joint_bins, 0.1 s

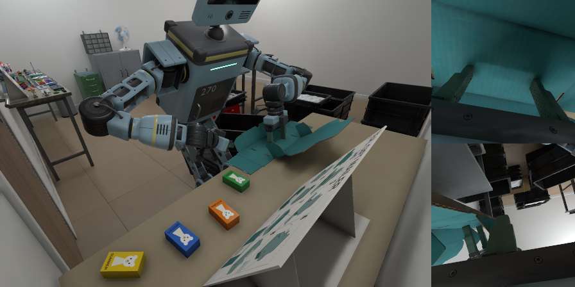R joints 84 74 -85 127 -60 34 -70, 351 -159 27, -1 84 -54, -100 -1 0, 0. L joints 100 16 -84 105 -118 95 -94, 464 14 16, 18 0 -98, -1 100 0, 88. Torso joints 376. Base. Camera 869 -717 478, -64 58 -50, 69 72 -5

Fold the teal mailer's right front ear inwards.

132 120 130 122 127 131 134 1 128 128 128 128 128 128 128 204 128 128 128 128
